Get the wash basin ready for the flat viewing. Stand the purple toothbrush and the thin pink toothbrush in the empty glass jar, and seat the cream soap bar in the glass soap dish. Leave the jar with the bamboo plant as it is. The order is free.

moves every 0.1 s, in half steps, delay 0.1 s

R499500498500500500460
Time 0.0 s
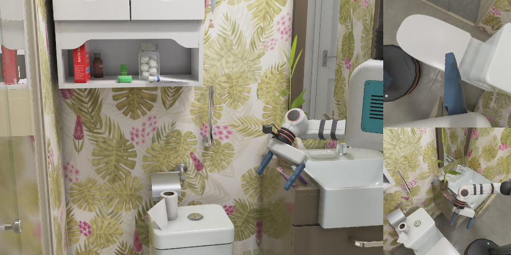C514 R553631627442572463429476566096e643589616

R501500502499506498460
R504502507500514496460
R507504512499522494460
R509506515497528492460
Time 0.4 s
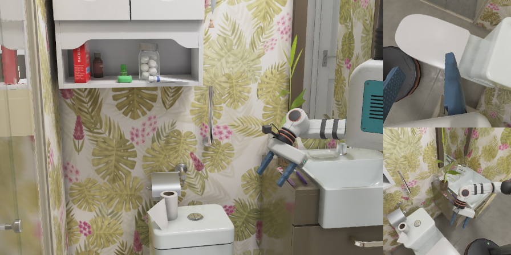C514 R554632629441574467434478571057e644588617

R511508517496532490465
R511506517496532490500
R512506519497532492500
R512506519497532492500
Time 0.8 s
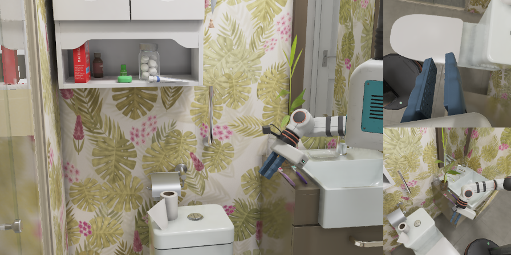C514 R556633633439577480452484586018e649584618

R513506518497532492500
R514508519497532492500
R514506519496532493500
R514506519496532493500
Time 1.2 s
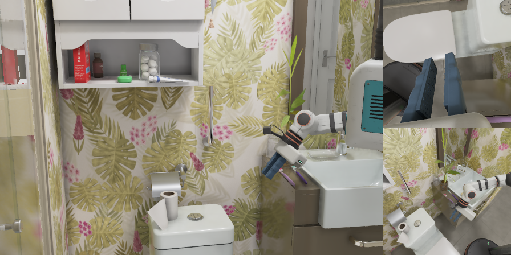C514 R559635638441580493474489596018e652578620

R516508518497532495500
R516506518497532495500
R516506518497532495500
R519506519497532495500
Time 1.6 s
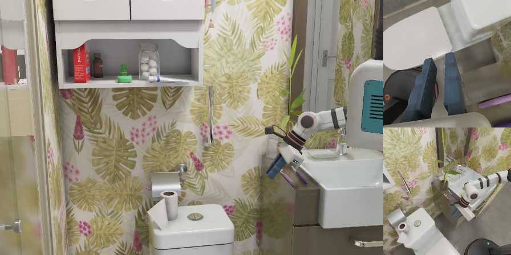C514 R563636642444583505498492600018e654572622

R519506519497532495500
R519506519495532496500
R519504519496532498500
R522504520496532498500
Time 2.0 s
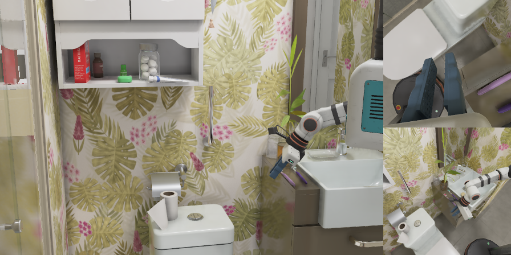C514 R567638647449585516523495597018e655567624

R523504519496534498500
R523504519496534498500
R522504517496532498500
R522504517498532497500
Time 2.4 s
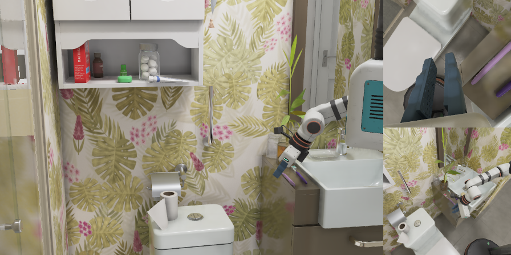C514 R573639652456586526547497588018e654561627

R521504515498528497500
R514502510497520499500
R508500505500510500500
R504500500
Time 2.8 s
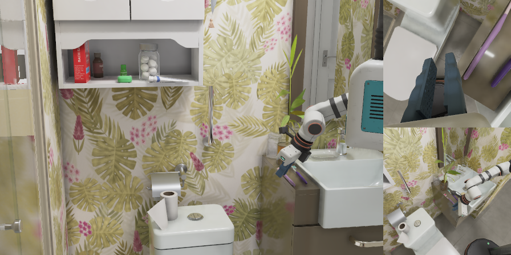C514 R576640655462587532562498579018e654559627

R501500497
R499498498500500500500
hold
hold
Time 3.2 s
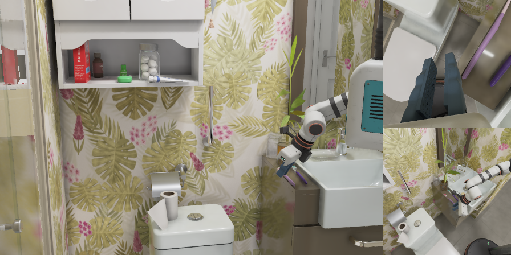C514 R577640655462587532562498578018e653558628

R503500501500506500500
R509502504500514500500
R515502509502522499500
R522500512503528501500
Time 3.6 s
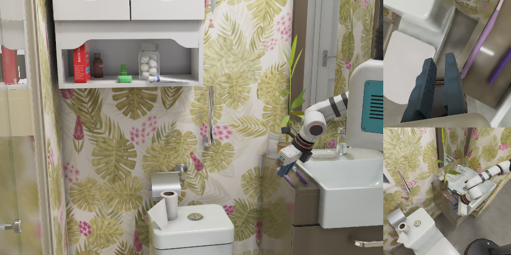C514 R578640656465587535568498573018e653558628

R526500515501532502500
R527502516501532502500
R529502517504532502500
R532502518504532502500
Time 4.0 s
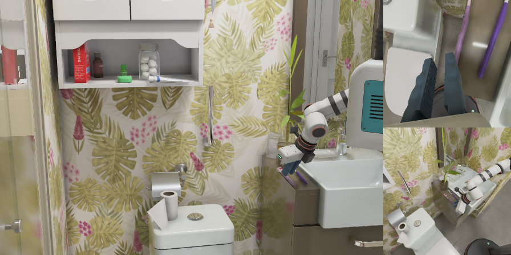C514 R584641660473586543584498555018e652555629

R533504519502532503500
R533504522500532504500
R534506524500532504500
R533508527499532506500
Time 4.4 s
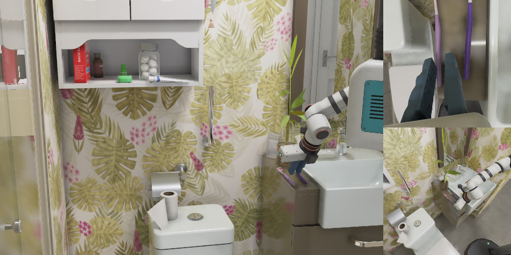C514 R592642665482585550595501533018e651552630

R532510532496530505500
R529510536496526505500
R521508534496520505500
R511504526496512505500
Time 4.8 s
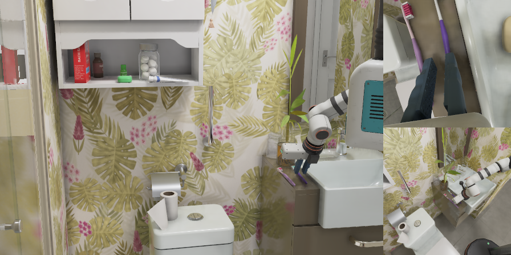C514 R599644673490586550599505511018e652554629

R506502513498504504500
hold
R499500498500500500500
hold
